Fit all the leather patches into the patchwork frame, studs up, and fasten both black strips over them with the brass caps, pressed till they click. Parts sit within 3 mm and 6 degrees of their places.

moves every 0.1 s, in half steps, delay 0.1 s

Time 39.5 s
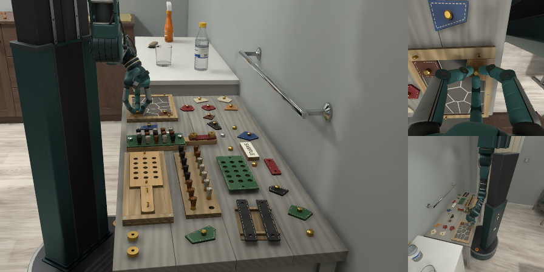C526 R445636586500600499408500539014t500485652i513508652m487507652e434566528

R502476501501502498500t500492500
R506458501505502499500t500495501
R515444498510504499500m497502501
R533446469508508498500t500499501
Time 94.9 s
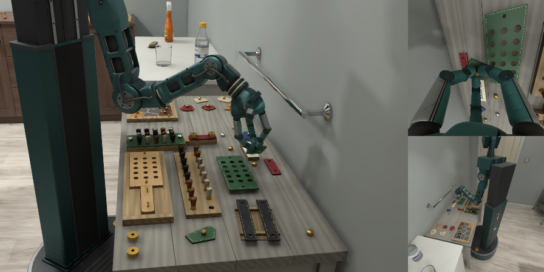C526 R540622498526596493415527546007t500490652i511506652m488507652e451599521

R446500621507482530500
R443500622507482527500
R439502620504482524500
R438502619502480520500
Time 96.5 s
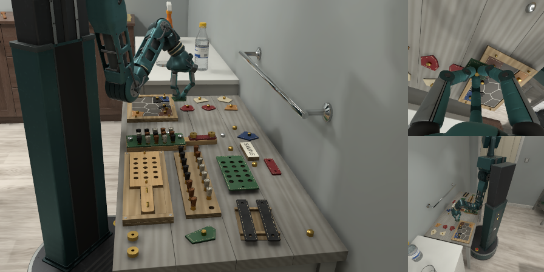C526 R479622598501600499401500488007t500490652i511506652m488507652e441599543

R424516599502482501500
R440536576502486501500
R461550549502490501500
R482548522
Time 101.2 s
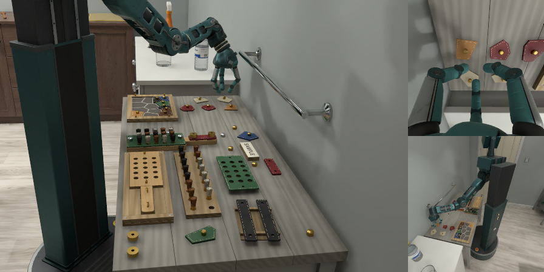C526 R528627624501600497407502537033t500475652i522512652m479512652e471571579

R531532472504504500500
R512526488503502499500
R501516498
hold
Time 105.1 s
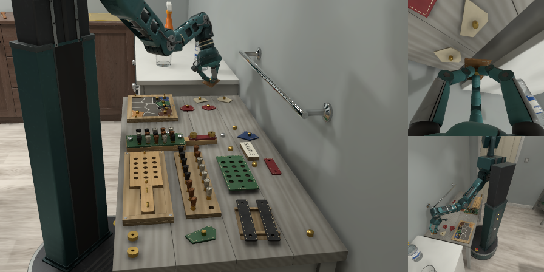C526 R512623647515589544469462587008t500489652i511507652m490506652e466573580

R450496517536576529500i491497495m507497496
R446500507532576533500i491497495m507498496
R442504500527576537500i492497496m507498496
R434506493520574540500i492498496m507498496
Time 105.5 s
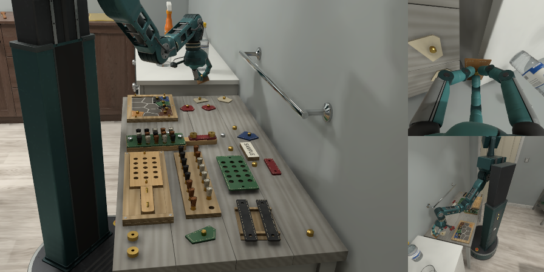C526 R501622652526580555526440575007t500489652i511507652m490506652e461579576

R426508483515572544500i491498496m507498497
R416508477507568546500i491497496m507498497
R408510470502566548500i491497496m507498497
R403508463494564545500i491498496m508498497
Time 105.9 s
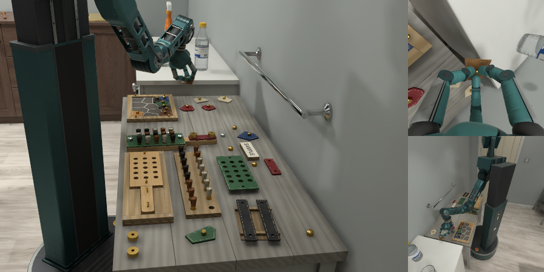C526 R486623649529582549576449541008t500489652i511507652m490506652e456585570

R398504457486558543500i491498496m508498497
R396500451480554541500i491498496m508498497
R397500447475552538500i491498496m508498497
R399504444470548534500i491498496m508498497
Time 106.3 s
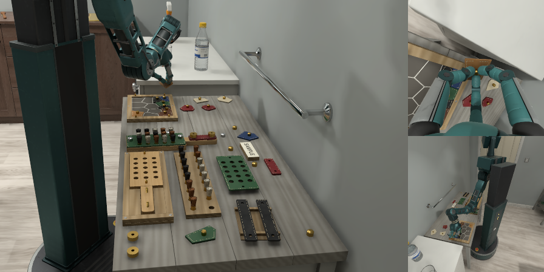C526 R464624639519593530598479505007t500489652i511507652m490506652e449590565

R402512441468542530500i490498496m508498497
R422528451472532523500t500505498i490498496m508498496
R446540463478522517500i490498496m508498496
R471540478488512509500i490498496m508498496
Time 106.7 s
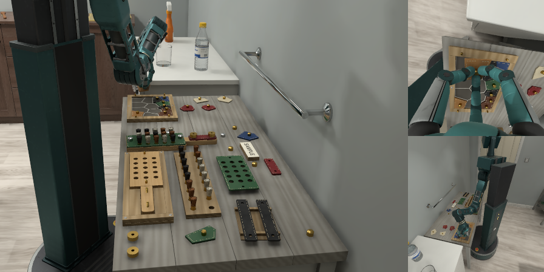C526 R443627627504600506597497478007t500489652i511507652m490506652e443593560

R491532492t500506497i490498495m508498496
R501518498i490498495m508498496
R502506501500500500500i490498495m508498496
Ri491498496m508498496
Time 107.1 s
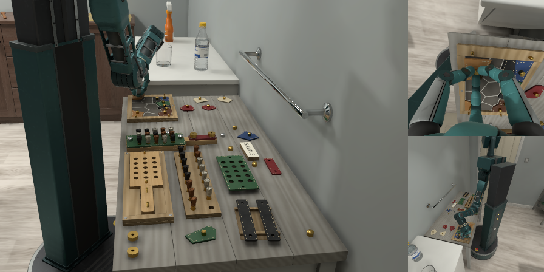C526 R440634624500600500596500473007t500488652i511506652m490506652e442594557

Ri491498496m508498496
Ri491498496m508498496
Ri491498496m508498496
Ri491498496m508498496
Ri491498496m508498496
Ri491498496m508498496
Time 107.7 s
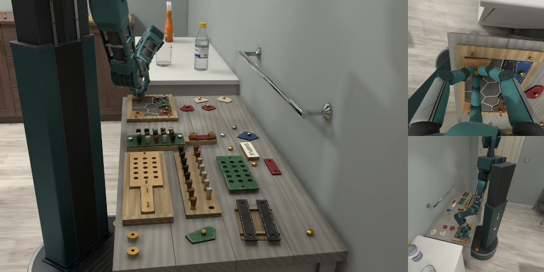C526 R440634624500600500596500473007t500489652i511507652m490506652e442594558

Ri491499496m508498496
Ri491499496m508499496
R501500498500502500500i491499496m508499496
R502502497i490498496m508499497
R502502497500504500500i490498496m508498497
R502504497i490498496m508498497
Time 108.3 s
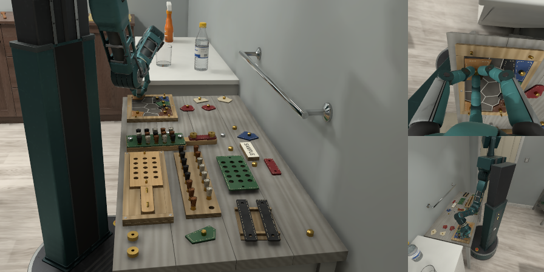C526 R440634624500600500596500471008t500489652i511507652m490506652e442594557

R502506497i490498495m508498496
R501508498i490498496m508498496
R500510500i490498496m508498496
R500508500i491499496m508499496
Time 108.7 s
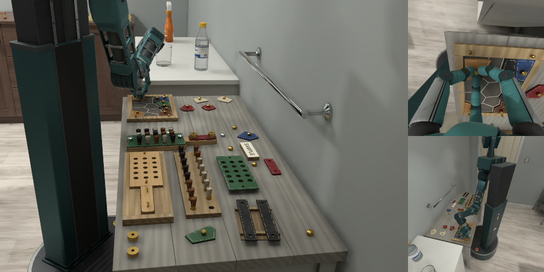C526 R440636624500600500596500470007t500489652i511507652m490506652e442595556

R497506501i490498495m508499496
R496504502i490498495m508499496
R493502503i491499496m508499497
R495502504i491499496m508499496
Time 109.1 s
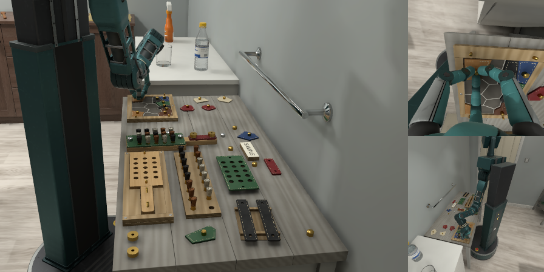C526 R440637624500600500596500470007t500489652i511507652m490506652e442595556

R496502502i491499496m508498496
Ri491499496m509498496
Ri491499496m508499497
Rt500505498i491499496m508499497
Ri490498496m508499497
Ri490498496m509498496
Rt500504498i493499497m507499497
Rt500501499i498500499m502500499
R500500500t500499500i501500500m499500500
R500498500t500499500i501501500m499501500
Rt500498500i502501500m498501500
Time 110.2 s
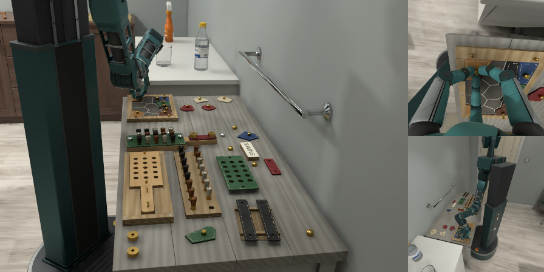C526 R439637624500600500596500470010t500488652i513507652m489506652e442595556

R500494500t500498500i502501500m498501500
R500490500t500493500i505503500m495503500
R500482500t500489500i508505500m491505500
R503472502i507504500
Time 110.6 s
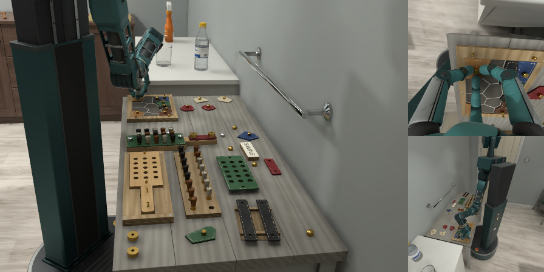C526 R439635624500600500596500470018t500483652i516509652m486508652e442595557

R516454505504502500500
R535440507507506500500
R572446513508512498500
R606464517507516500500
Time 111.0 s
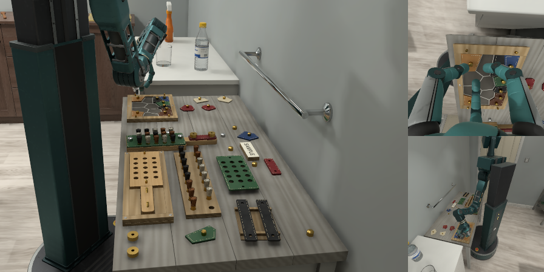C526 R444625626501600504595501468032t500476652i521512652m479512652e444594559

R627484523503518499500
R633496527496518500500
R633502527493520500500
R633504527492520502500
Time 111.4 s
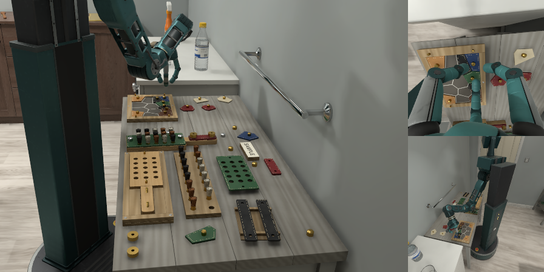C526 R471622631501600504590501455033t500476652i522512652m479512652e455588565

R628510524495518501500
R618518522497516501500
R588536516498514499500
R555546510
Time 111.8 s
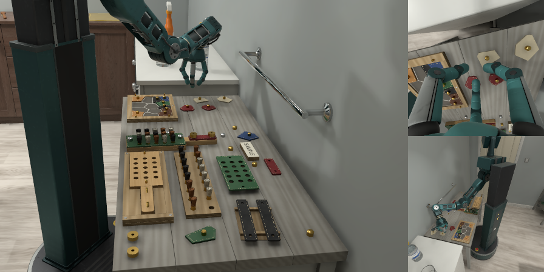C526 R499626636499600499582501443033t500476652i522512652m479512652e473574574

R525544506501504498500
R508532502
R500518500
R500506500501500498500
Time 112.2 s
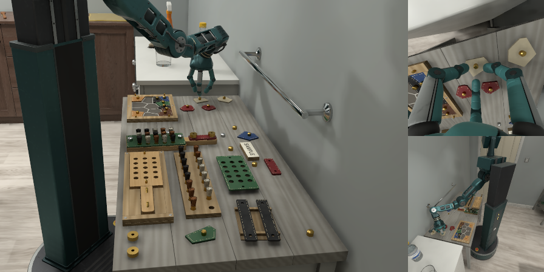C526 R502633636499600500581500442033t500476652i522512652m479512652e475572575

hold
hold
hold
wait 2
R498510499t500505500i496498500m504498500
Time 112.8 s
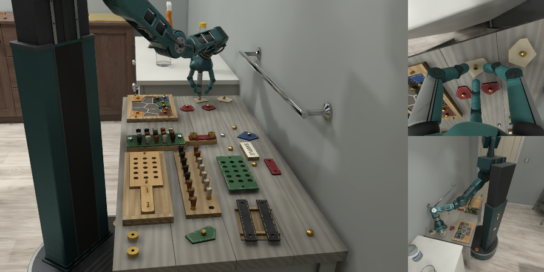C526 R502633636500600500581500442033t500476652i522512652m479512652e475572575

R498522499
R498526499i496498500m504498500
R499524502t500505500i496498500m504498500
R499518502t500505500i496498500m504498500
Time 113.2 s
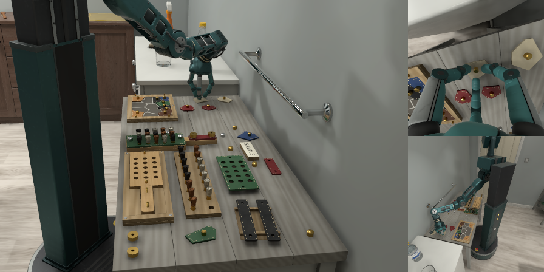C526 R502638636500600500581500442024t500480652i518510652m482510652e475572575

R500512500i496498500m504498500
Rt500505500i496498500m504498500
Rt500504500i496498500m504498500
R500504500t500504500i496498500m504498500
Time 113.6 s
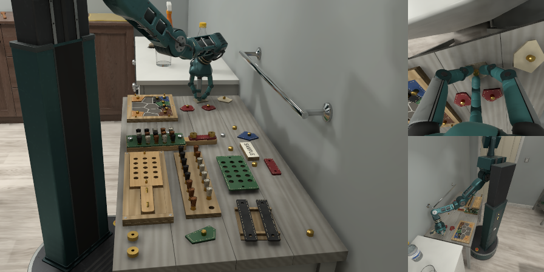C526 R502639636500600500581500442013t500486652i514508652m487508652e476571575

R500502500t500505500i496498500m504498500
Rt500499500i496498500m499500500
Rt500502499i498499499m502499499
Rt500505497i494496496m507496496
Rt500510495i490494493m512493493
Ri489494493m513493493
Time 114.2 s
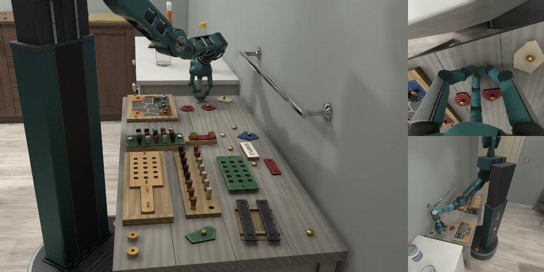C526 R502639637500600500581500442008t500488652i510506652m488507652e476571575

R499500497t500508496i491495495m511494494
R501496498t500504498i495497497m506496497
R500486500i495497498
R500474500
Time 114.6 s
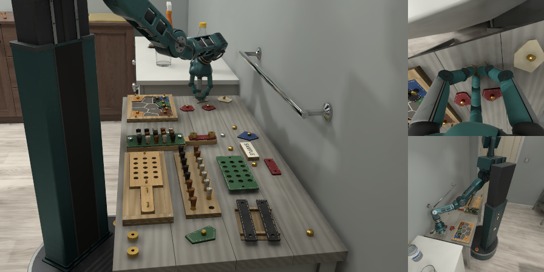C526 R502639636500600500581500442008t500489652i510506652m489507652e475571575

R494458494i495498498m506496497
R488444488500502500500m506496497
R477440477500506500500i495497497
R463446461500510500500t500505498i494497497m507496497
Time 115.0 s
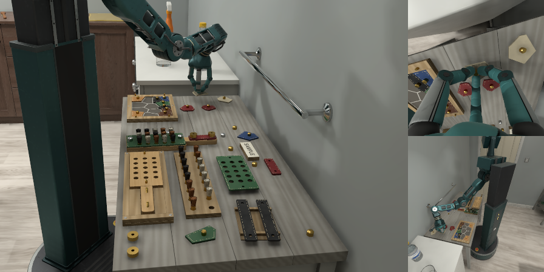C526 R501629635500600500581500441008t500489652i511506652m489507652e474574573

R446464442499514502500i493496496m508495496
R432480426499518502500
R422494413499520502500t500506497
R412500405498522499500
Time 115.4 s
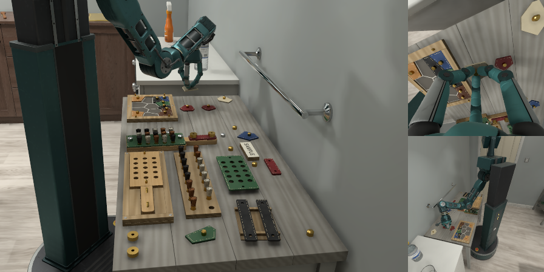C526 R489622622500600501574500432008t500489652i510506652m489507652e465586563

R408502400497524501500
R407502399499526502500
R409508403499524502500
R414516406499522502500
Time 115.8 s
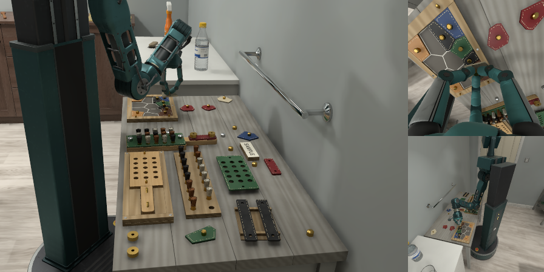C526 R469623601500600501560500420008t500489652i510506652m489507652e449598544

R434534428499518502500
R456550453500512500500
R479550476498506499500
R493536491
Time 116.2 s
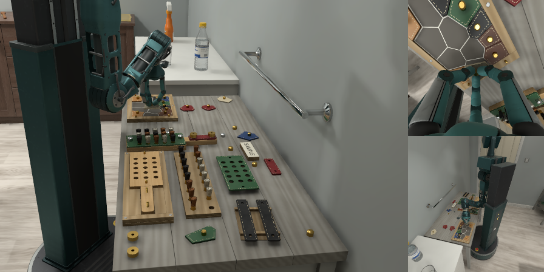C526 R457630587500600500551500414008t500489652i510506652m489507652e434601524

R500518500
hold
hold
hold
hold
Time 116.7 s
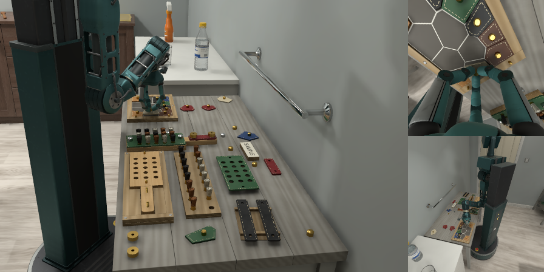C526 R456634587500600500551500414008t500489652i510506652m489507652e432601520

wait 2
R499504502
R500506504500502500500i494497497m507494496
R499508502m507494496
R499508502m507494496
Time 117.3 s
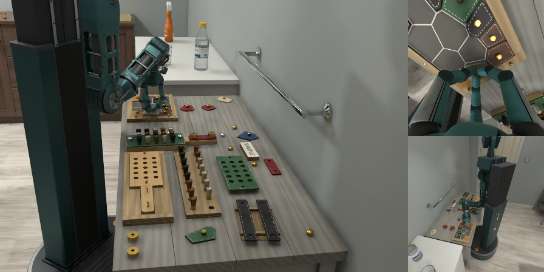C526 R456635587500600500550500413008t500489652i510506652m489507652e432601521

R500510500m507494496
R500508500m507494496
Rm507494496
R499504497m507494496
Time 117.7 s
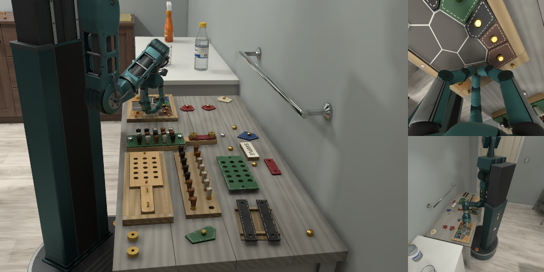C526 R456636587500600500550500413008t500489652i510506652m489507652e432601520

Rm507494496
R498502496m507494496
Rm507494496
R498502499t500505498m507494496
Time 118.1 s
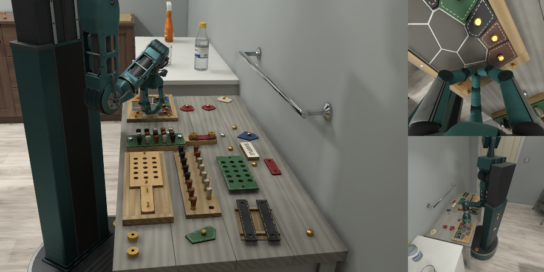C526 R456637587500600500550500413008t500489652i511506652m489506652e431601519

Rm507494496
Rm507494496
Rm507494496
Rm507494496
Rt500504498i495497497m505496497
Rt500501499i498499499m502498499
R500500500t500499500i501500500m499500500
R500498500t500499500i501501500m499501500
R500498500t500498500i502501500m498501500
R500494500t500498500i502501500m498501500
R500490500t500494500i505503500m495503500
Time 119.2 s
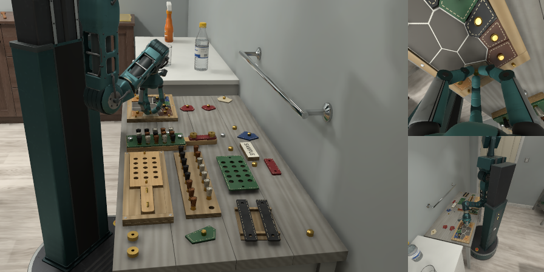C526 R456637587500600500550500413012t500487652i513507652m487507652e431601519

R500482500t500489500i509505500m491505500
R503474499m493504500
R520458498500496496500m495503500
R542450497501494487500
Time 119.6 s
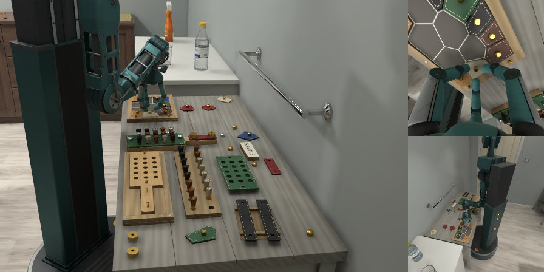C526 R457632587501600500550500413030t500476652i520512652m480512652e432601520

R577462493498488476500
R605484484496484467500
R622500476494480464500
R625510468492480463500
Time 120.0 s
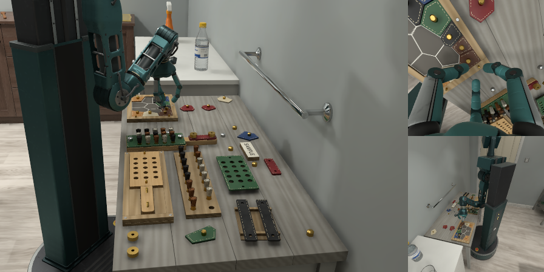C526 R475625584519598500557489419033t500475652i522512652m479512652e436601527

R623512459487478464500
R620510451486478466500
R618508443483478466500
R615506436481478470500
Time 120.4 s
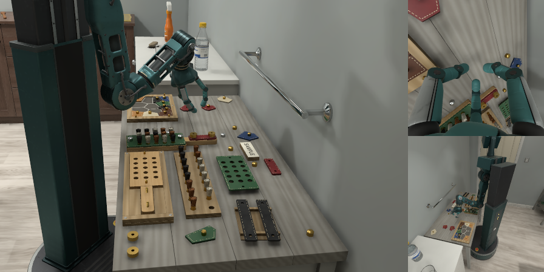C526 R502627575543590497564467430033t500475652i522512652m479512652e441601530

R611506429479476473500
R606504421478476475500
R598502412476476478500
R592502406474476482500
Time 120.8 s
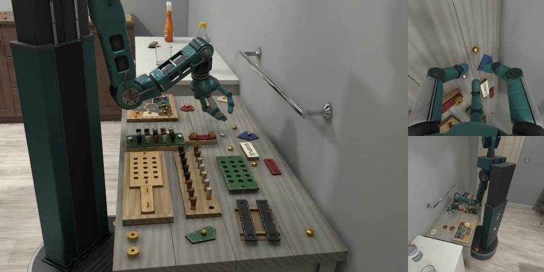C526 R525628559560580494566446448033t500475652i522512652m479512652e446600530

R585502397472474485500
R579500391471474490500
R569500385471474494500
R561502380471476499500
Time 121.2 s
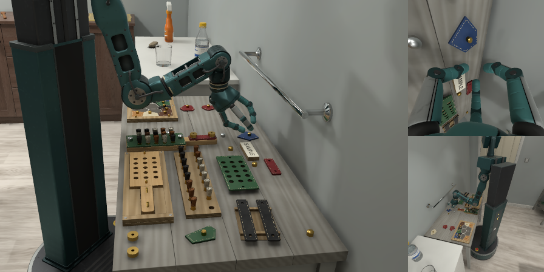C526 R543628537568572491568432473033t500475652i522512652m479512652e454599528

R548502375473476502500
R536500370473474507500
R524500367473474510500
R512500367476476513500
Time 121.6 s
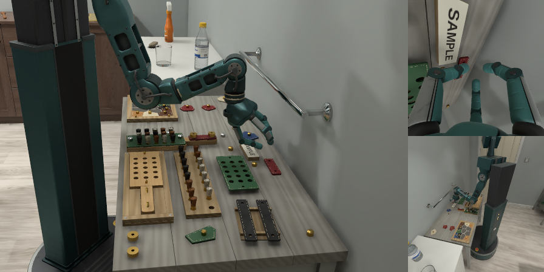C526 R552628510568573490573432500033t500475652i522512652m479512652e463596523

R499500366477478519500
R489500367479478523500
R476498369483478525500
R465496372483478527500
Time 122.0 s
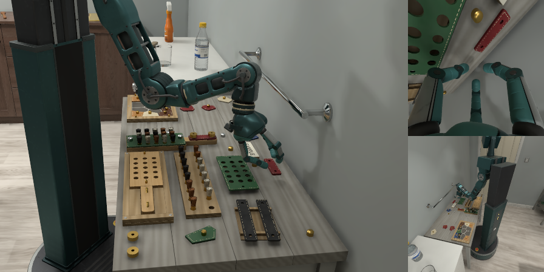C526 R551628482559580490580444523033t500475652i522512652m479512652e471592513

R452496375487478529500
R443494382490478532500
R434492385492480533500
R428490391494480534500
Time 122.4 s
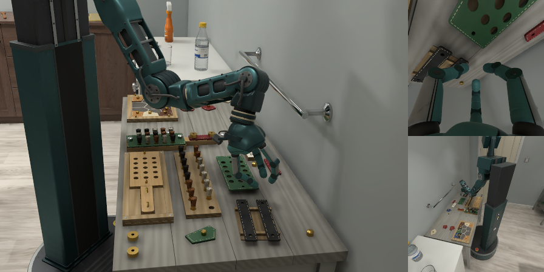C526 R538627453540591492585467542033t500475652i522512652m479512652e476586499

R419490398497482536500
R413488403499482537500
R408494412502482536500
R409502419505484534500
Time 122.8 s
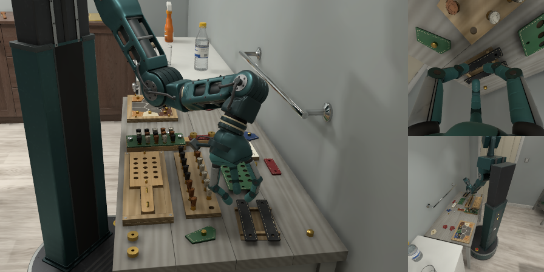C526 R522625434519598495584486552033t500475652i522512652m479512652e477581490

R423520437505488526500
R442534456504492521500
R467538478502496513500
R488530493500498504500
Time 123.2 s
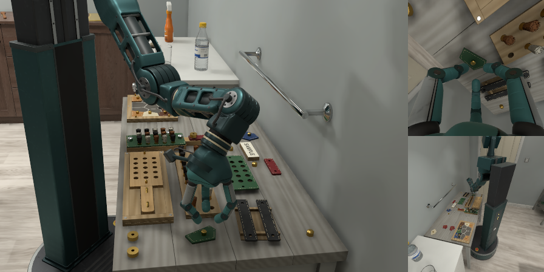C526 R506630422501600501581499559033t500475652i522512652m479512652e475577481

R498516499
hold
hold
hold
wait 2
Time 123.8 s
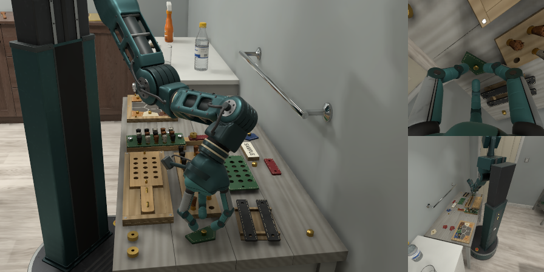C526 R506633422500600500581500559033t500475652i522512652m479512652e475577481

hold
R500512500t500505500i496498500m504498500
R500524500
R502526501i496498500m504498500
R503522499t500505500i496498500m504498500
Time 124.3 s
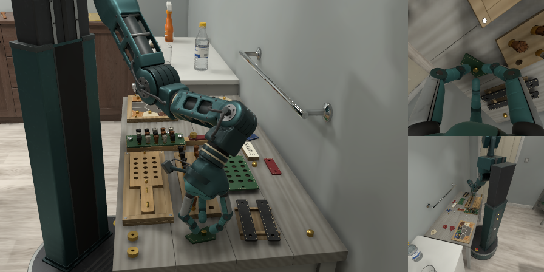C526 R506637422500600500581500559026t500480652i519511652m481511652e475577481

R501518498t500505500i496498500m504498500
R500512500i496498500m504498500
Rt500505500i496498500m504498500
Rt500504500i496498500m504498500
